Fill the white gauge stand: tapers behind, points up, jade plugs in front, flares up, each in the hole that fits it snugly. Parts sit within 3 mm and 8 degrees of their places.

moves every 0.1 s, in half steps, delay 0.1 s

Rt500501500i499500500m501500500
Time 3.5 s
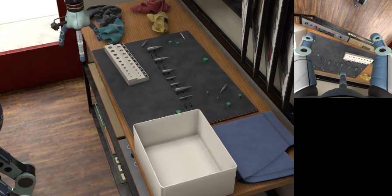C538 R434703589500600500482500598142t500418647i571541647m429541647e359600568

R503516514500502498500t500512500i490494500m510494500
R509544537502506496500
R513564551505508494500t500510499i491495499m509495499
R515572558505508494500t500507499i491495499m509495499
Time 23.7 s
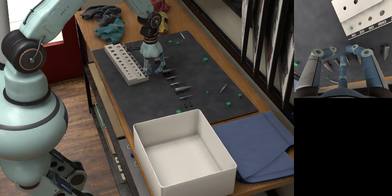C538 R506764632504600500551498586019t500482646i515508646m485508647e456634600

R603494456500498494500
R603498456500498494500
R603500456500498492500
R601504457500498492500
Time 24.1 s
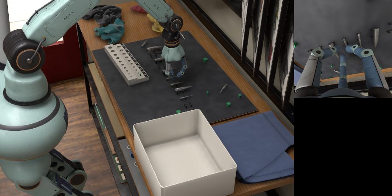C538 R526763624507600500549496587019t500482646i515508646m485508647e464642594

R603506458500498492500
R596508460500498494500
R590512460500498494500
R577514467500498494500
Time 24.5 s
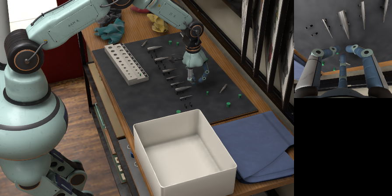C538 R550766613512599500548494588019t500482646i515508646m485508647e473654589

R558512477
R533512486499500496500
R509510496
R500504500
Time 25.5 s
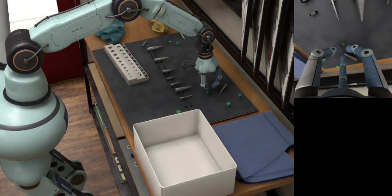C538 R556769611514599500547493588019t500482646i515508646m485508647e476662588

R502534501
R500528500
R498518499
R500510500
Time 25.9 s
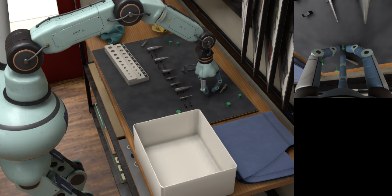C538 R556775611514599500547494588019t500482646i515508646m485508647e478666588

R500504500
hold
hold
Rt500505500i496498500m504498500
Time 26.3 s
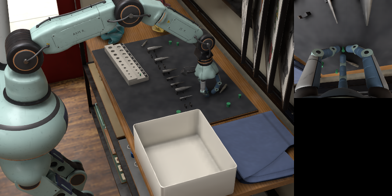C538 R556775611514599500547493588019t500482646i515508646m485508647e478666588

hold
Rt500505500i496498500m505497500
Rt500504500i496498500m504498500
Rt500502499i497498499m504498498
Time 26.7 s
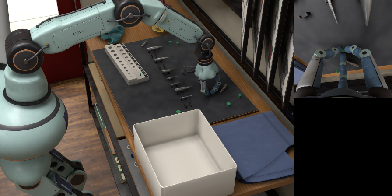C538 R556775611514599500547493588007t500489647i511506647m490506647e478666588

Rt500503499i496498498m504498498
hold
hold
R493486504
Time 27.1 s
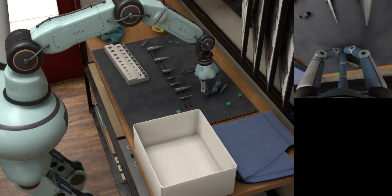C538 R556775611514599500547493588005t500490646i510505646m491505646e478666588

R483472510t500502499
R460468518
R438470529501502498500
R423470537
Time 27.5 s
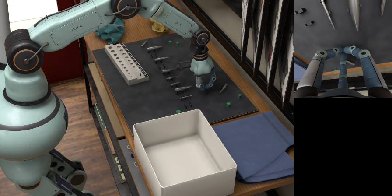C538 R548769615515599500548492588005t500490646i510506646m491505646e473655590

R414476541
R409480544501502498500
R409484546
R407486545500502500500
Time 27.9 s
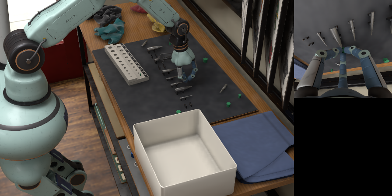C538 R528764625517599501548491587005t500490646i510506646m491505646e463641595

R409490544500502500500
R409494544501502498500
R409498544
R407500545501500498500
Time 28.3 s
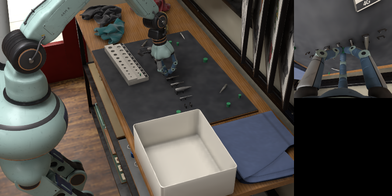C538 R508763634519598500549490586005t500490646i510506646m491505646e454633601

R409504544
R414508541500502500500
R421512539500502500500
R433514533501502498500
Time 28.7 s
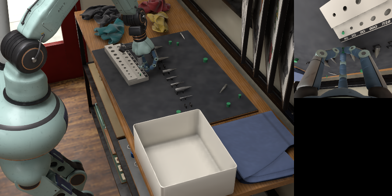C538 R489764643520598500550489586005t500490646i510506646m491505646e446629608

R448516525
R472514513
R493510504
R500506500
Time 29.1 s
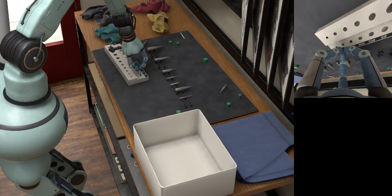C538 R482767647521598500550489586005t500490646i510506646m491505646e443630611

hold
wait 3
R500502500
R498506499501500498500
R496510499
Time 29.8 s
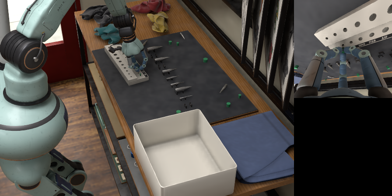C538 R482768647521598501550489586005t500490646i510506646m491505646e443631612

R496510501501500498500
R500508500
R504506499
R504506499
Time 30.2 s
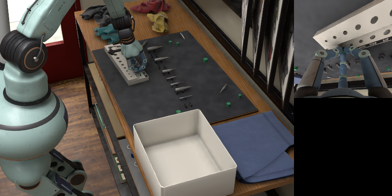C538 R482770647522598501550488586005t500490646i510506646m491505646e444632612

R504506501
R502504501
hold
R500502500
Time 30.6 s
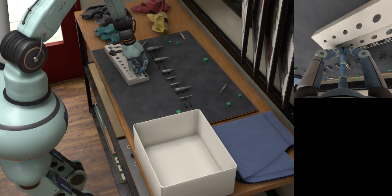C538 R482771647522598501550488586005t500490646i510506646m491505646e444633613

hold
hold
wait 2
Ri499499500m501499500
Rt500501500i499500500m501500500
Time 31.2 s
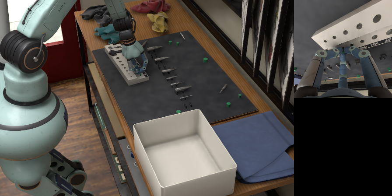C538 R482771647522598501550488586005t500490646i510506646m491505646e444633613

Rt500498500i502501500m498501500
Rt500496500i504502500m497502500
Rt500496500
hold
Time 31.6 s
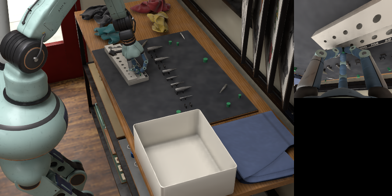C538 R482771647522598501550488586009t500489645i511507646m489507646e445633613

Rt500497501
Rt500497501
Rt500497501i502501501
Rt500497501
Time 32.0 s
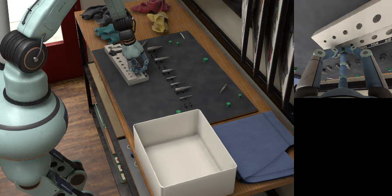C538 R482771647522598501550488586012t500487645i513507646m488507647e444633613

Rt500497501
Rt500497501i502501500
Ri503501500
R500496500
R500484500t500497502i501500501
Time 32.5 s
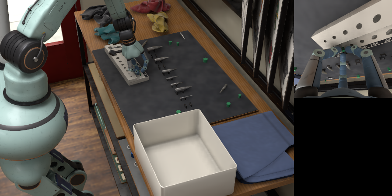C538 R482771647522598501550488586014t500486645i514508646m488507647e444633613

R500474500t500499501i499500501m499500500
R500470500
R500476500m498501500
R500488500
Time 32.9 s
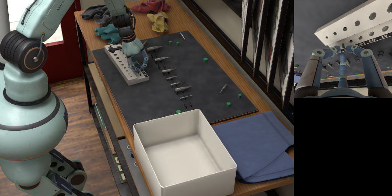C538 R482765647522597501550488586016t500484647i514508647m487507647e442629610

hold
hold
hold
hold
R500506500499500512500
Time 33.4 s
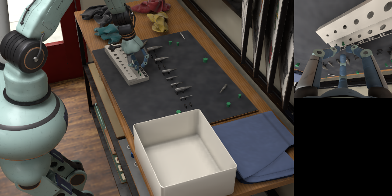C538 R482764647522597501550488586017t500484647i514508647m486508647e442628610

R502512501498500522500
R503516503499500527500
R501518502499500525500
R499518504502500517500
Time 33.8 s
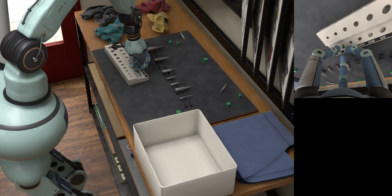C538 R482768647505600499552498586017t500484647i514508647m486508647e447633610

R498520501501500511500
R500514500
R499508498
hold
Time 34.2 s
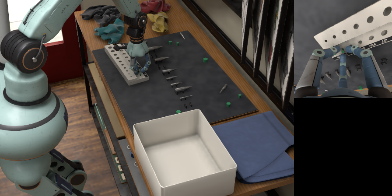C538 R482771647500600500552500586017t500484647i514508647m486508647e449636611

R498500499
R498500499t500504500i497498500m504498500
Rt500502499i498498499m502499499
Rt500503500i497498500m503498500
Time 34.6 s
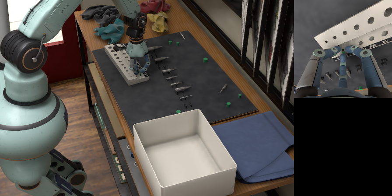C538 R481771647500600500552500586012t500486646i512507646m488507646e449636611

Rt500502499i498499499m502499499
Rt500499500i500501500m499500500
Rt500501499i498499499m502499499
Rt500499500i501500500m499500500
Rt500501500i499499500m501499500
hold
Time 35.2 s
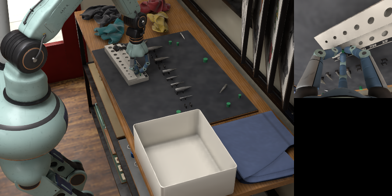C538 R481771647500600500552500586009t500487646i511506646m489506646e449636611

hold
Rt500501500m501500500
hold
hold
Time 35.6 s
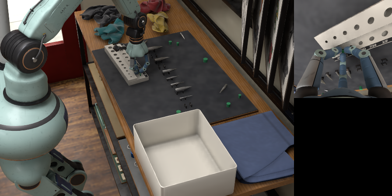C538 R481771647500600500552500586008t500488646i510506646m490506646e449636611

Rt500498500i501501500m499501500
Rt500497500i503502500m497502500
Rt500496501
hold
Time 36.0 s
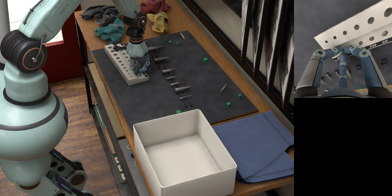C538 R481771647500600500552500586013t500485646i512507646m488507646e449636611

hold
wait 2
R501486496t500498500i503502501m497501501
R505474489
R515470467501500498500m498501500
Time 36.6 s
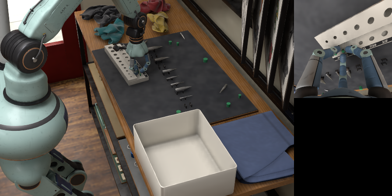C538 R482769646500600500552500586018t500483647i514508647m486508647e448633609

R525472447t500499500
R533478426499498498500
R540482415499498496500
R541484410499498496500
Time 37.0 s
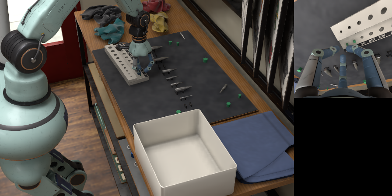C538 R488763633502600500551499586020t500482647i516509647m484509646e450628600

R542488406499498496500
R542492408499498496500
R542496408499498496500
R542498408500498494500
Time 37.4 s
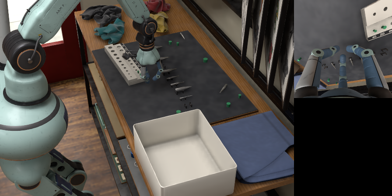C538 R497761613505600501549497587020t500482647i516509647m484509646e453625589

R542500406
R542502408497500495500
R542506408497498495500
R542508408500498494500
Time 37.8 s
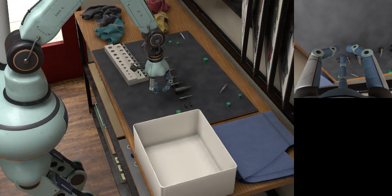C538 R506761592509600500548495587020t500482647i516509647m484509646e457625578

R544510408500498494500
R540514414
R536518421499500496500
R530518436499500496500
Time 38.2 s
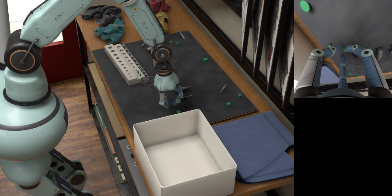C538 R517764571513599501547493588020t500482647i516509647m484509646e463628568

R521516452499498498500
R512512472
R502510492
hold
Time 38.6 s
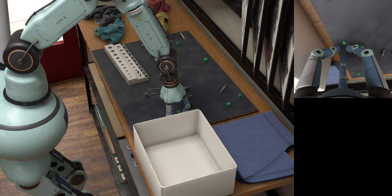C538 R520767564513599501546493588020t500482647i516509647m484509646e465631564

hold
R500500500
hold
hold
R499516504
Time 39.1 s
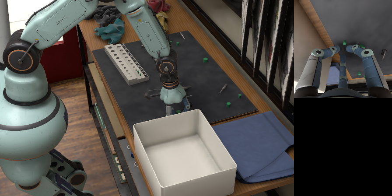C538 R520768564514599501546493588020t500482647i516509647m484509646e465631565

R498530508
R500532508
R501528504
R500520500
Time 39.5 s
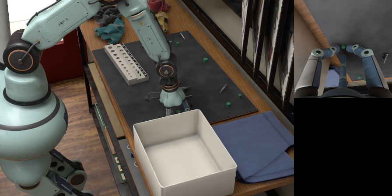C538 R520774566513599501546493588020t500482647i516509647m484509646e468636566

R500510500
hold
hold
Rt500506500i495497500m504498501
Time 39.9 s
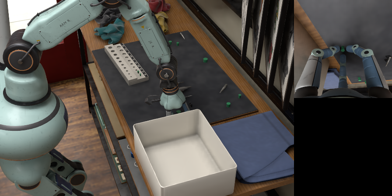C538 R520775566514599501546493588020t500482647i516509647m484509646e469637566

hold
Rt500506500i495497500m505497500
Rt500503499i497498498m503498498
Rt500503498i495497497m504498497
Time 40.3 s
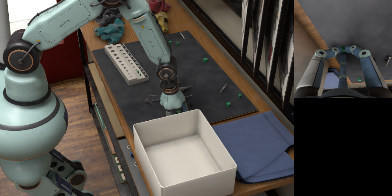C538 R520775566514599501546493588009t500488647i511507647m490506646e469637566

Rt500504498m504498498
hold
Ri497497499
Ri497496499
